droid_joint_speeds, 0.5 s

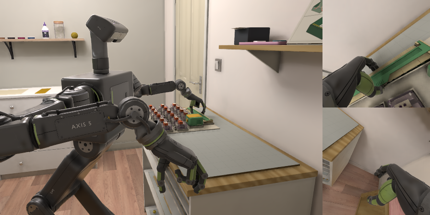R joints 93 89 -84 119 87 -62 11, 420 -357 1001, 0 -1 -100, 94 35 0, 67, tips 14 6 125, 24 88 126, 7 88 125, -10 41 66, -21 39 59. L joints 128 119 -118 90 68 -57 8, 303 692 899, 6 2 -100, -85 -52 -6, 54, tips 15 -14 124, 24 -83 125, 7 -84 125, -10 -43 55, -22 -42 50. Torso joints 393. Base. Camera 541 -893 1339, -28 93 -24, 96 29 -1

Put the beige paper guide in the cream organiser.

[0.00, 0.00, 0.00, 0.00, 0.00, 0.00, 0.00, 0.30, 0.000, 0.000, 0.000, 0.000, 0.000, 0.000, 0.000, 0.000, 0.000, 0.000, 0.000, 0.000, 0.000, 0.000, 0.000, -0.01, -0.01, 0.05, 0.01, 0.01, -0.04, 0.00, 0.33, 0.000, 0.011, 0.000, -0.001, -0.002, 0.000, -0.002, -0.002, 0.000, 0.001, 0.005, 0.013, 0.001, 0.005, 0.013, 0.000, 0.000, 0.000, 0.000]
